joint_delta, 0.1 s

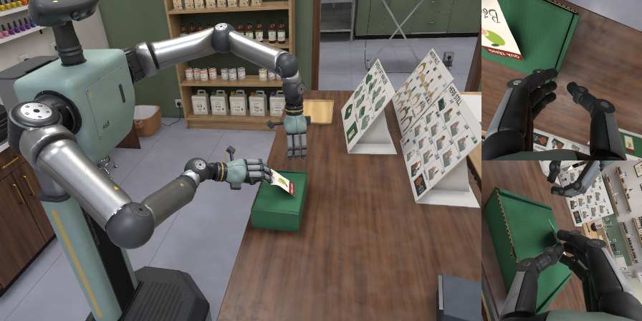R joints 64 28 -108 113 34 -55 86, 575 75 143, 82 46 -33, 48 -25 84, 0, tips 0 -4 143, 23 2 145, 0 8 146, -23 -1 145. L joints 101 30 -114 71 -69 20 56, 652 224 140, 3 -13 -99, -24 96 -14, 16, tips 0 18 145, 23 -16 147, 0 -16 146, -23 -16 146. Torso joints 740. Base. Camera 761 -896 819, -23 82 -53, 97 22 -8

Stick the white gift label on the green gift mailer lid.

R503414426443740454348500t500520488i500494497m500474484r500497499 L499500500500500500500501t500500500i500500500m500500500r500500500 B500500500
